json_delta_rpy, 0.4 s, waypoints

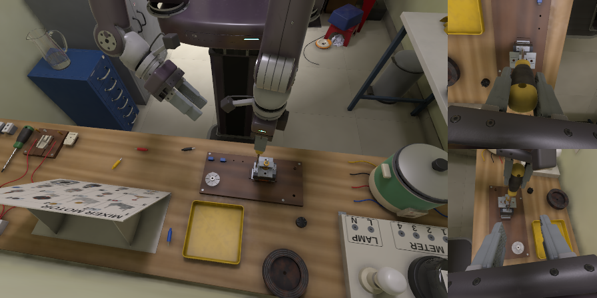R 398 -39 324, 25 75 -62, 92 1 38, 50. L 420 126 242, 1 0 -100, -99 15 -1, 33. Base. Camera 739 89 738, -49 -10 -87, -14 99 -4

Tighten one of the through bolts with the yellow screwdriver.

{"right": {"position": {"x": 0.1, "y": -0.1, "z": 0.2}}, "left": {"position": {"x": -1.4, "y": -2.0, "z": -3.8}, "rotation": {"roll": 0.3, "pitch": 0.1, "yaw": -54.4}, "grip": 0.00}}
